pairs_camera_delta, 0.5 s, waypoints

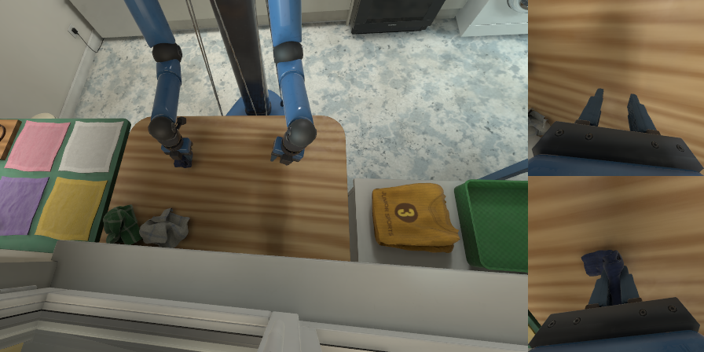R -310 -77 948, 2 31 95, 100 3 -3, 19. L 59 -61 851, -19 25 95, 96 25 13, 44. Base. Camera 1028, -12 -32 -94

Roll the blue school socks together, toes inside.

R: position x=+21 y=+3 z=+8 rotation rx=-0.7 ry=+15.6 rz=-5.2 grip=-1 | L: position x=+0 y=+0 z=+0 | base forward=+0 left=+0 turn_left=+0.0
